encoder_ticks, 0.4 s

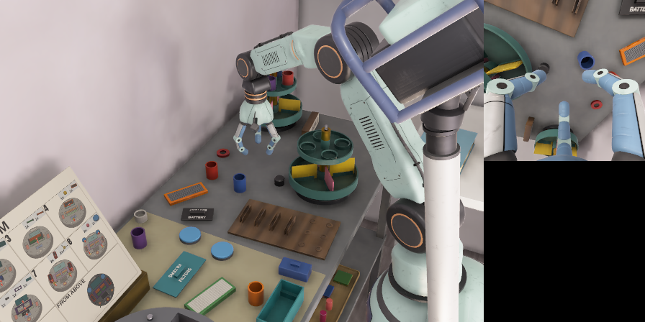R joints 32 23 89 6 61 -22, 429 -273 152, -2 1 -100, 97 -23 -2, 59, tips 0 -38 147, 32 19 147, -32 18 146. Torso joints 222. Base. Camera -8 947 1025, 30 -76 -58, -94 -35 -3
2416,2306,3065,2117,2738,1802,59,0,-38,147,32,19,147,-32,18,146,222,0,0,2048

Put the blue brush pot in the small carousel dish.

2361,2405,3021,2112,2670,1817,59,0,-38,147,32,19,147,-33,18,146,222,0,0,2048
